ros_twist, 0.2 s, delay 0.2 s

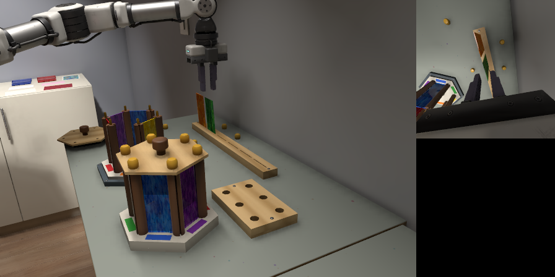R 838 194 161, -1 0 -100, 99 12 -1, 22. Base. Camera 551 -798 388, 25 90 -35, 96 -29 -5

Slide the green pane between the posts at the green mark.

twist: {linear: {x: -0.001, y: -0.002, z: -0.002}, angular: {x: 0.00, y: 0.00, z: 0.00}}
gripper: {position: 0.022}
cmd_vel: {linear: {x: 0.000, y: 0.000}, angular: {z: 0.00}}
